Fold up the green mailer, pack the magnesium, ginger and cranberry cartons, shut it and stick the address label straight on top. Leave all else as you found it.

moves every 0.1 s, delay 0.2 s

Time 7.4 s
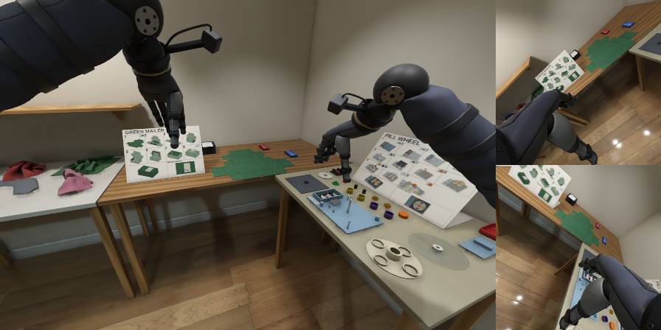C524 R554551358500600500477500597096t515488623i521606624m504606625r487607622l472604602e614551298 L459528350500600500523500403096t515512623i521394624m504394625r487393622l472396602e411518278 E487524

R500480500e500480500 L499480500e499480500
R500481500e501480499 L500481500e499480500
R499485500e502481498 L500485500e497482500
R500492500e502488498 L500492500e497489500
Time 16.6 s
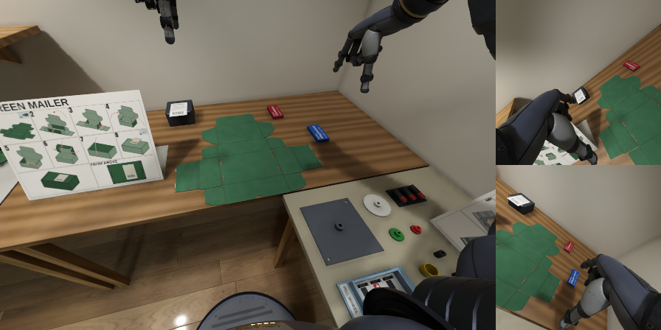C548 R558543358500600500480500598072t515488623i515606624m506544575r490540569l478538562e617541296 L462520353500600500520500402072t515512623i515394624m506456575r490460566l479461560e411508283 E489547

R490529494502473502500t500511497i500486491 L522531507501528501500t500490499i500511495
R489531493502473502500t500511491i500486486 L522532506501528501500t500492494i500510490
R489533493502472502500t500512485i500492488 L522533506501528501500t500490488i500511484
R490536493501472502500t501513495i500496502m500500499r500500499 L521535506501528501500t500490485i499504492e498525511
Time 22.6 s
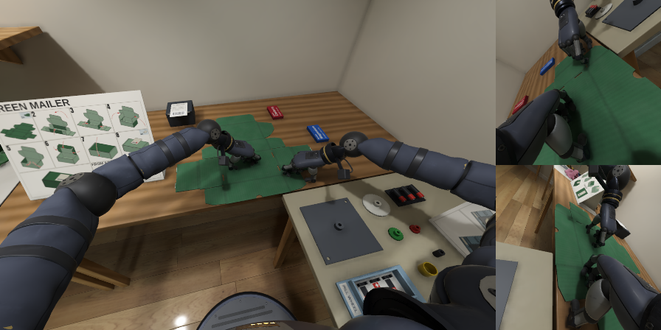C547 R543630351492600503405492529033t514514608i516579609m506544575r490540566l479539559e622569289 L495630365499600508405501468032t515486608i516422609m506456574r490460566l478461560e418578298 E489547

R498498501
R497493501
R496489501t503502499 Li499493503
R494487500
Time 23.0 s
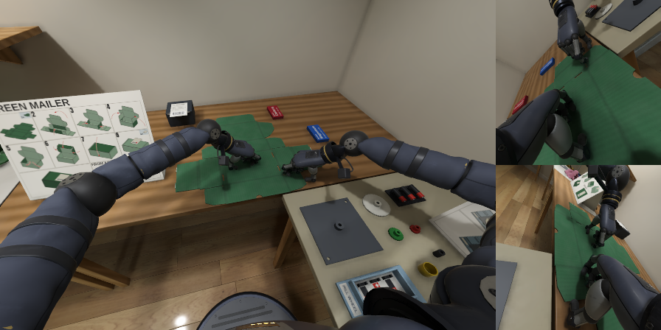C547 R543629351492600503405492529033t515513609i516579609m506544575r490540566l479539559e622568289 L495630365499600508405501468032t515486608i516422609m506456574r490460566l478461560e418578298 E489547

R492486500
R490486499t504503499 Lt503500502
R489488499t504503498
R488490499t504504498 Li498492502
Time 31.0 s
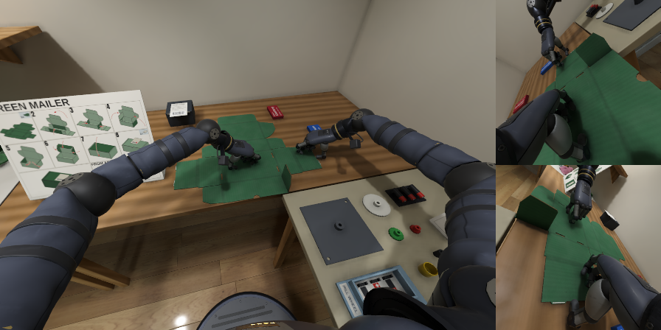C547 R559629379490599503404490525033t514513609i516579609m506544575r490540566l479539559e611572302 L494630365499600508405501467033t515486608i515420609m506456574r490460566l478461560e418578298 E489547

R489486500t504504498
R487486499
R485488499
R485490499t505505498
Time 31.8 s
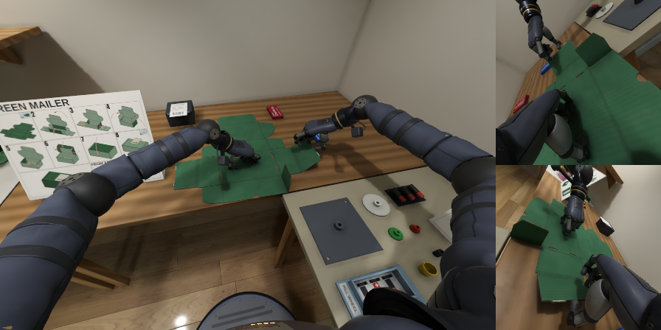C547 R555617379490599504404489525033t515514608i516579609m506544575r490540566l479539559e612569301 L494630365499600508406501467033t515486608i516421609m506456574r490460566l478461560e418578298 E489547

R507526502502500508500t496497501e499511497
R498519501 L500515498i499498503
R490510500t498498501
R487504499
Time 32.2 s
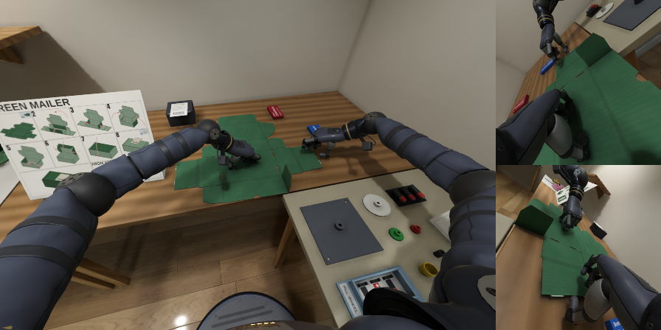C547 R562627380474596507407473524030t518516607i516579609m506544575r490540566l479539559e613575299 L494630365499600508405502467032t515485608i515420609m506456574r490460566l478461560e418578298 E489547

R488495500500501499500
R489488500501501498500
R487480500501500497500t502502500 L499515498
R486474499501500497500t503503500
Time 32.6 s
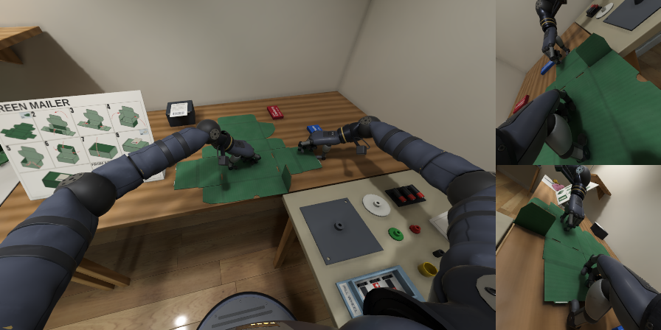C547 R559629379474596508407473525033t514513608i516579609m506544575r490540566l479539559e613575298 L494630365499600508405502467033t515486608i515421609m506456574r490460566l478461560e418578298 E489547

R483469498502501496500
R480467498503501495500t503504499
R476466497503501495500t503503499
R471468496503501495500e500483504
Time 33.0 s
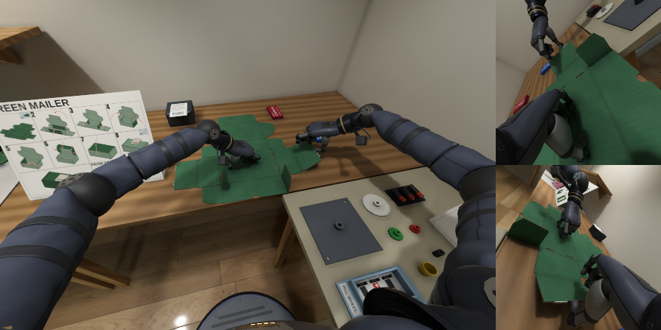C547 R554616379480597511406477525033t514513609i516579609m506544575r490540566l479539559e615571298 L494630365499600508405502467032t515485608i516421609m506456574r490460566l478461560e418578298 E489547

R466471495503501494500 Li500497502
R463475495503501494500t502501500
R463482495503501495500
R466489495503501496500 Lt502500501
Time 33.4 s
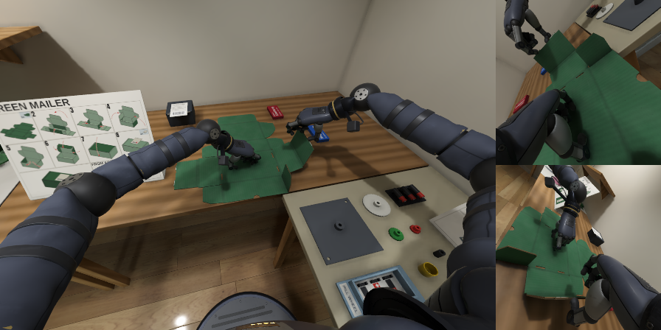C547 R543602376488598517404484525031t516515608i516579609m506544575r490540566l479539559e615564300 L494630365499600508405502467032t515485608i515421609m506456574r490460566l478461560e418578298 E489547

R492499500500500498500
R525509507496500500500
R544520511495500501500
R547526511495499502500
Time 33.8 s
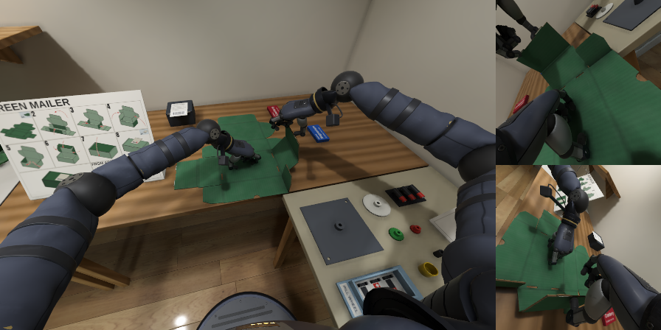C547 R532596374494598520404489525031t517515608i516579609m506544575r490540566l479539559e612561304 L495630365499600508405502468032t515484608i515420609m506456574r490460566l478461560e419578298 E489547

R545523511495499502500t499500500e506504493
R543517511495500501500e504501495
R530510508t499499500 Lt501500502
R512505504499500500500
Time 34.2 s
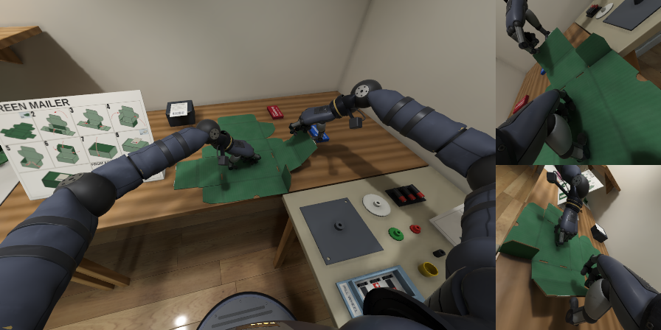C547 R548604377492599513404489525031t517516608i516579609m506544575r490540566l479539559e615564300 L494630365499600508405502468032t515485608i516420609m506456574r490460566l478461560e418578298 E489547

Lt501501502
hold
R500500503 Li500497503
R497492517
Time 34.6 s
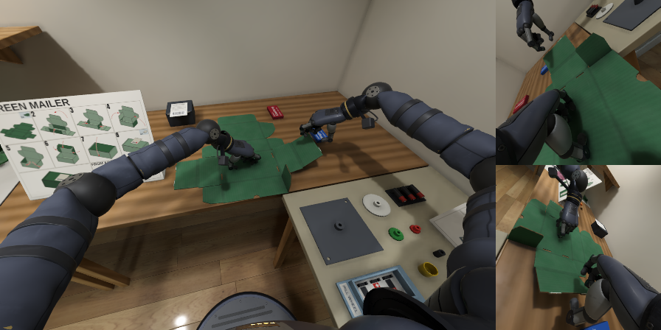C547 R559607379491599510404489526032t516515608i516579609m506544575r490540566l479539559e615564299 L494630365499600508405502468032t515485608i516421609m506456574r490460566l478461560e418578298 E489547

R492482536
R482489546501502499500 Lt502501502
R472505547503503498500
R466519543503504497500e457503529
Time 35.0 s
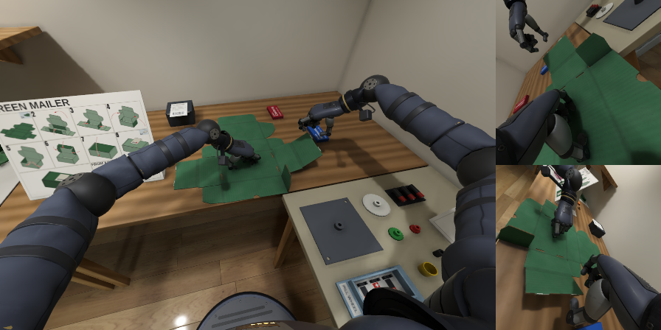C547 R557603387491599510404489526032t516515608i516579609m506544575r490540566l479539559e610564305 L494630365499600508405502467032t515485608i516421609m506456574r490460566l478461560e418578298 E489547

R463526537504505497500e460504524
R467532523503504498500e472509513
R474537508502502499500
R482540501
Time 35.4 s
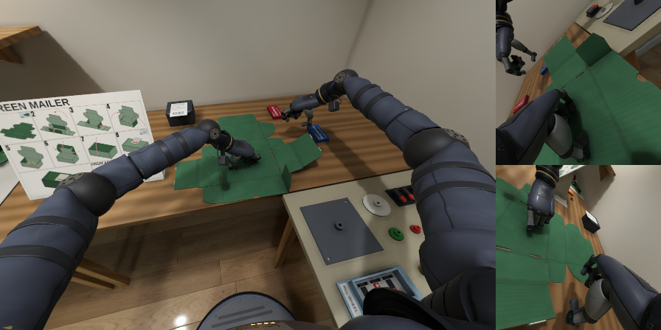C547 R543608404495599514405491531032t516515608i516579609m506544575r490540566l479539559e591565318 L495630365499600508405502468032t515485608i516421609m506456574r490460566l478461560e418578298 E489547

R486540499
R491533500
R496523501
R500514502
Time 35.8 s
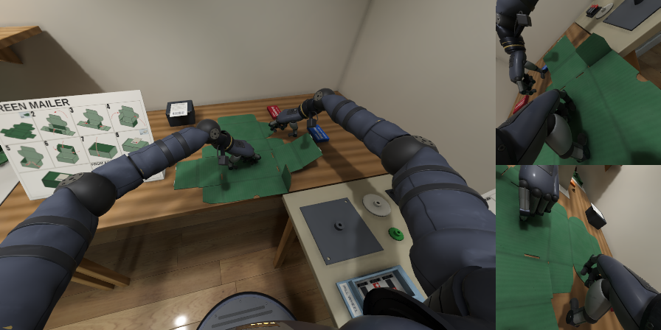C547 R534624405497599516406492532032t516515608i516579609m506544575r490540566l479539559e585572320 L494630365499600508405502468032t515485608i516421609m506456574r490460566l478461560e418578298 E489547

R499508501 Lt501501502
R496504501
R494503500
R493503500
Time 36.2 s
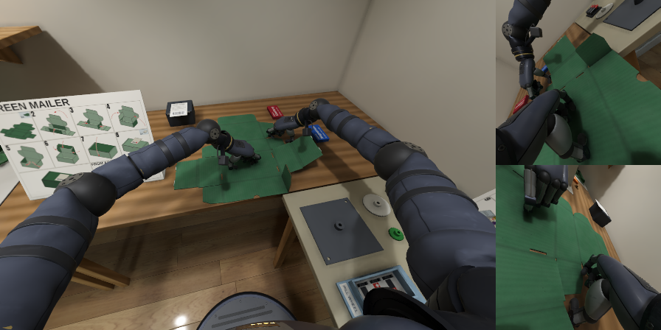C547 R533630405496599516406491532032t516515608i516579609m506544575r490540566l479539559e584575319 L495630365499600508405502468032t515485608i516421609m506456574r490460566l478461560e418578298 E489547

R494503500t500500501 Li499496503
R495503501
hold
hold
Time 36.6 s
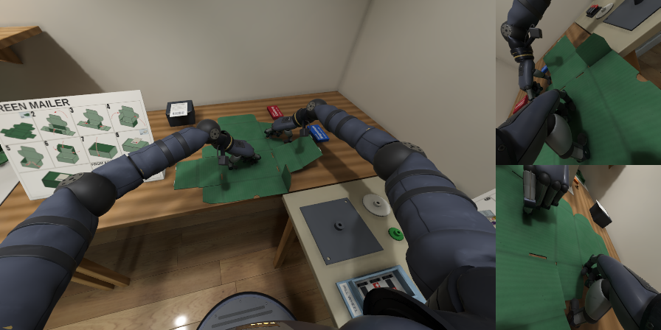C547 R531630405497599517406492532033t515514608i516579609m506544575r490540566l479539559e583575320 L494630365499600508405502467032t515485608i516421609m506456574r490460566l478461560e418578298 E489547

R497502501 Lt501502502
R497499501
R497495502t502502499
R496490501
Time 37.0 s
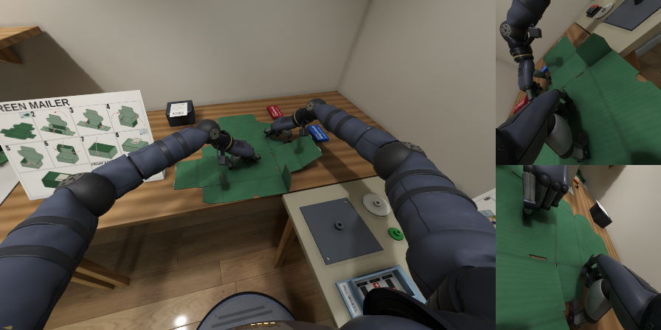C547 R530630405497599516406492532033t514513609i516579609m506544575r490540566l479539559e583575320 L494630365499600508405502467032t515485608i516421609m506456574r490460566l478461560e418578298 E489547

R494486501
R492485500t502503498e502490502 Li499495503
R489486500t503503498e501489502
R488487500
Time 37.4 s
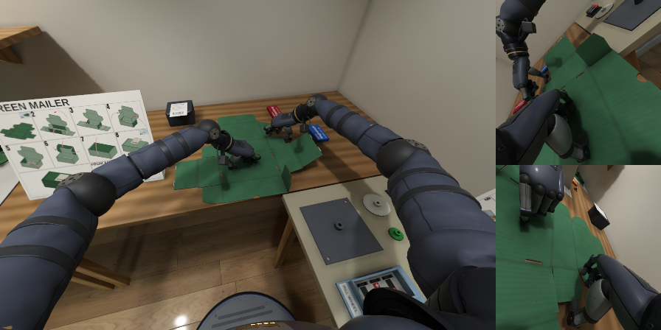C547 R529625405497599516406492532034t514513609i516579609m506544575r490540566l479539559e584573320 L494630365499600508405502467032t515485608i516421609m506456574r490460566l478461560e418578298 E489547

R487489500t503503498
R487491499
R489494500t502502499 Li499494503
R494497501
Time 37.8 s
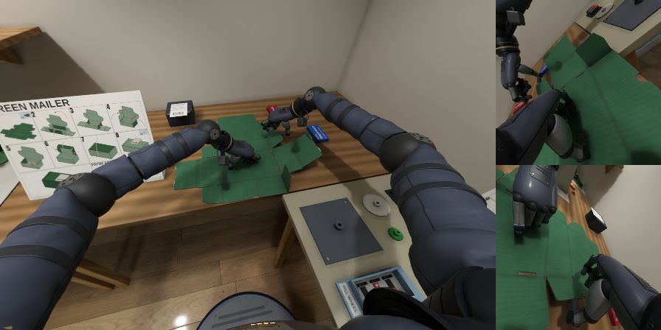C547 R526619404497599517406491532032t516515607i516579609m506544575r490540566l479539559e584570321 L494630365499600508405502467032t515485608i516421609m506456574r490460566l478461560e418578298 E489547

R509500504t502501500
R523506506
R525521506t500500501
R517535505t498498501
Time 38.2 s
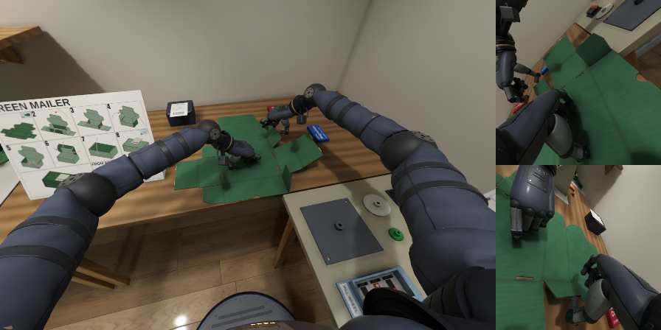C547 R525617404497599516406492532030t517516607i516579609m506544575r490540566l479539559e585569321 L495630365499600508405502468032t515485608i515421609m506456574r490460566l478461560e418578298 E489547

R506534503
R498523502
R488512500
R481504499
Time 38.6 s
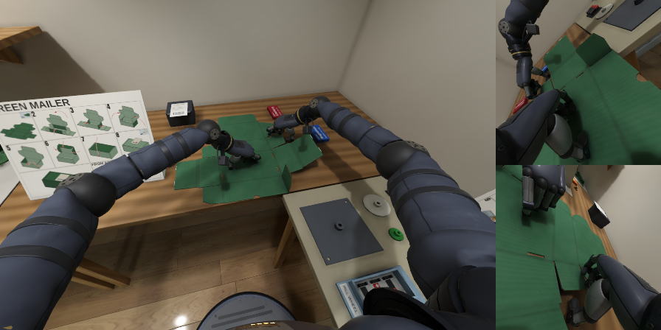C547 R533628405496599516406491532032t516515608i516579609m506544575r490540566l479539559e584574319 L495630365499600508405502468032t515485608i516421609m506456574r490460566l478461560e418578298 E489547

R482497502e494494503
R483490505 Lt501502502
R483480504500500504500
R482474500501500507500t505503499 Lt499501502
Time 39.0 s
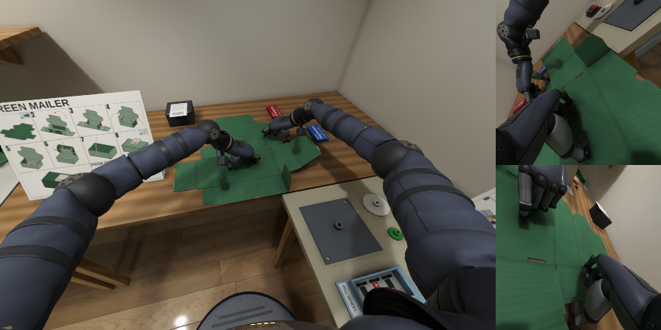C547 R527629406497599517406491532034t512513609i516579609m506544575r490540566l479539559e582575320 L494630365499600508405501467033t517486608i516421609m506456574r490460566l478461560e418578298 E489547

R477475496502500508500t506504499 Lt498501502
R472481496503500507500
R471488497502500506500 Lt498501502i500494502
R469496496501500505500t501501500 Lt498501502
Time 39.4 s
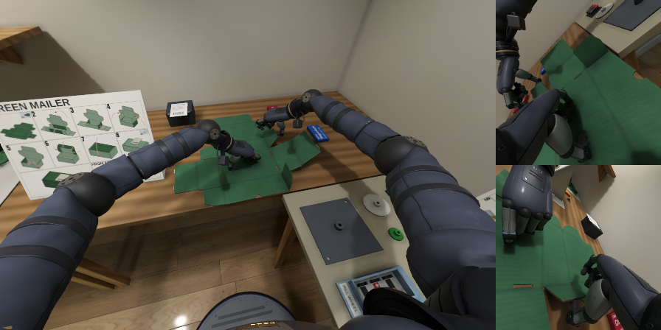C547 R519618405488597519407482532031t517515608i516579609m506544575r490540566l479539559e583572321 L494630365499600508406502467033t517486608i515421609m506456574r490460566l478461560e418578298 E489547

R470505496e492502502
R473513497t500501500e489503503 L500515499t498501502
R478519498499501498500t499500500e486503505 Lt498501502
R483524499498501495500e484502505 Lt497501502
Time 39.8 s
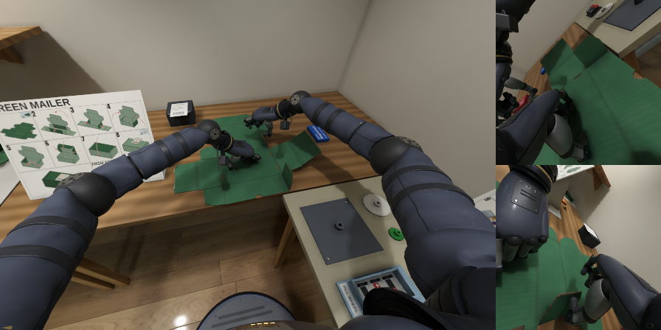C547 R506616402482596521408476531031t518515608i516579609m506544575r490540566l479539559e581573321 L494630365499600508406501467033t516486608i515420609m506456574r490460566l478461560e418578298 E489547

R489525501497500493500t499500501
R494524502497500493500 Li500496502
R499516502498500495500 Lt497500502
R501505502t499499500
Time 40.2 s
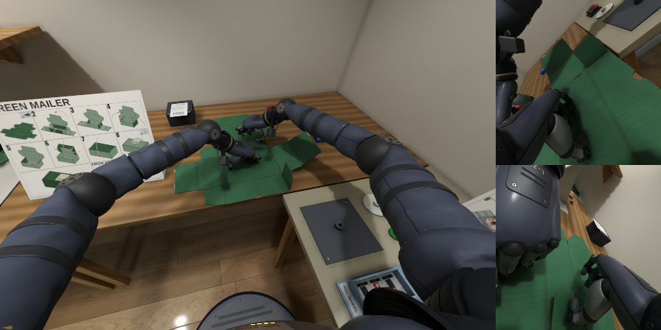C547 R500624401489598519407483532031t517515608i516579609m506544575r490540566l479539559e574574323 L495630365499600508406501467033t516486608i515420609m506456574r490460566l478461560e418578298 E489547

R505491503501500502500
R510478504502500506500 L499515500
R517474505 Li500498503
R523479506500500503500t499499500 Li500499503
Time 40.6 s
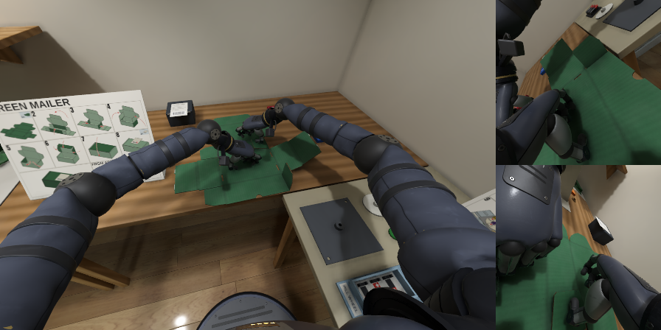C547 R500624401491598518406485532032t516515608i516579609m506544575r490540566l479539559e573574324 L495630365499600508405501467034t515486608i515418609m506456574r490460566l478461560e419578298 E489547

R526488507499500499500t500499500
R527497508498500495500 Li500500502
R527503508498500494500e504491501 Lt499499501
R525507507498500494500
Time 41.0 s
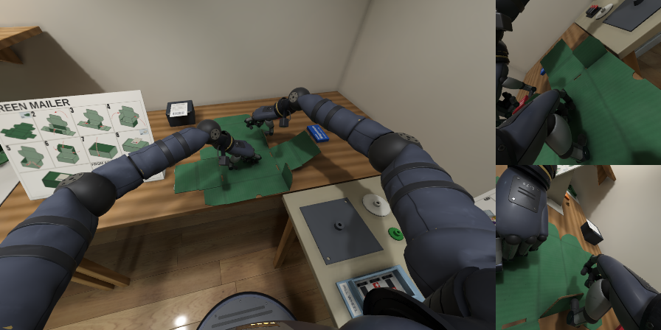C547 R510616403490598519407484532033t515514608i516579609m506544575r490540566l479539559e580571322 L495630365499600508405502467034t514486608i515419609m506456574r490460566l478461560e418578298 E489547

R515506505498500496500t500501500
Li500500502
Lt500499501i500501502
R500502502
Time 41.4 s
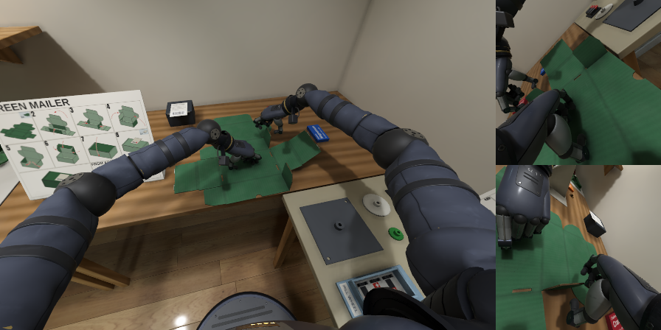C547 R519617404496599517406491532032t515514608i516579609m506544575r490540566l479539559e581568322 L495630365499600508405502468033t514486608i515419609m506456574r490460566l478461560e418578298 E489547

R501499500 L497511500t501499502
R504485491 L495490499499498502500
R505473478499498500500 L491468496499495501500i500502502e484480500
R497478463499492499500 L483458483499487498500t501500500i501502500e465476492
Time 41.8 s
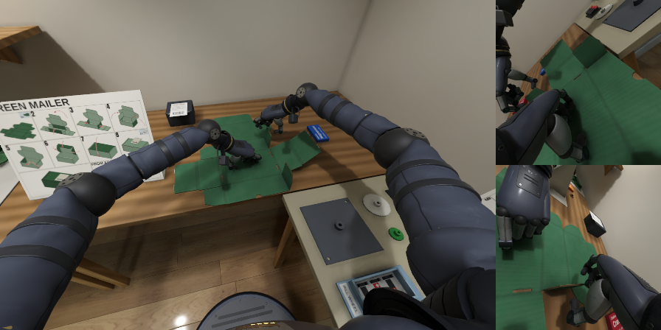C548 R519616403496599516406491532032t515515608i516579609m506544575r490540566l479539559e581568322 L495630364499600507405501468033t514485609i515419610m506456574r490460566l478461560e418578298 E489547

R486492452498485497500 L474466466499479495500t501501499i501501499
R478502451496481496500 L468480457499476493500i500500498
R473505454496478497500 L467489455499477493500t500501499
R472508455496477497500e493500504 L466500457499484495500t500500499
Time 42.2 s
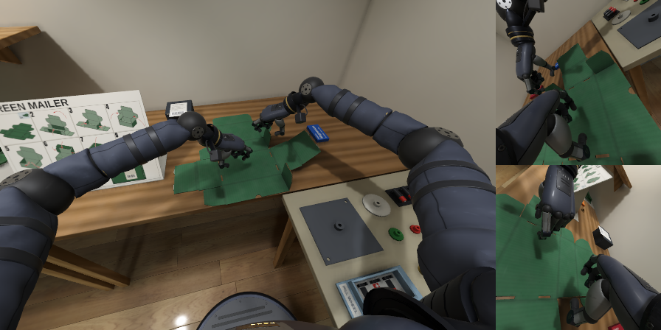C548 R516609386497599514402495518032t515515608i516579609m506544575r490540566l479539559e591564318 L486615354501600507416505446032t516485609i516421610m506456574r490460566l478461560e403571294 E489547

R474513458496479496500e489503505 L464510461499491498500
R483528475497487498500e490512503 L466527470
R493545492 L472539479
R500544501499499500500 L484529490
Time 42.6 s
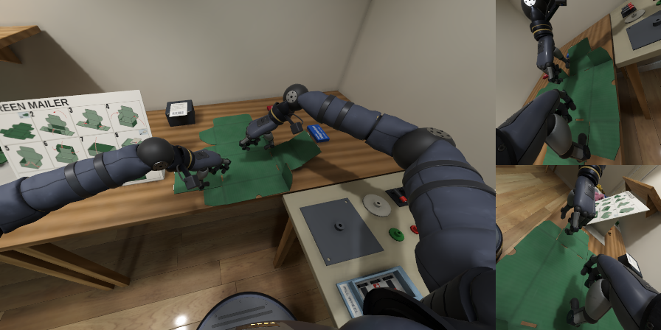C548 R505613368499600508401500486032t515515608i516579609m506544575r490540566l479539559e589565319 L471617336506600507429509430032t516485608i516421609m506456574r490460566l478461560e383571277 E489547

R501534501 L495510498
R501524500 L500501500500500500500
R500519499 L501500499
R501516499t500499501 L500500500
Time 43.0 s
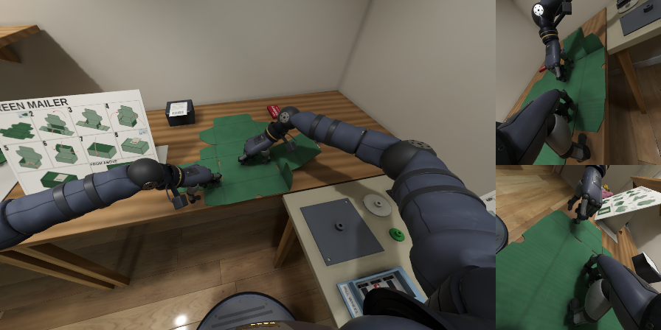C548 R505629367499600507401500484032t515515608i516579609m506544575r490540566l479539559e586573318 L465626332506600506429509430032t516485608i516421609m506456574r490460566l478461560e378575268 E489547

R501516499
Ri500500502
hold
hold
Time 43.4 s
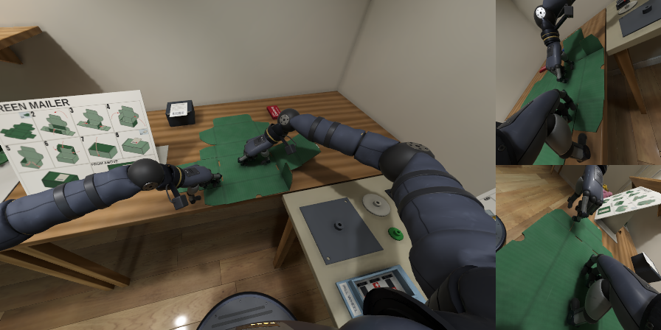C547 R504630368498600508401499485031t515515607i516579608m506544575r490540566l479539559e586575319 L465626332506600507429509430032t516485608i516421609m506456574r490460566l478461560e378576269 E489547

Rt501499502i500500503
L500502503
L500503504
Rt501499502
Ri499501503
hold
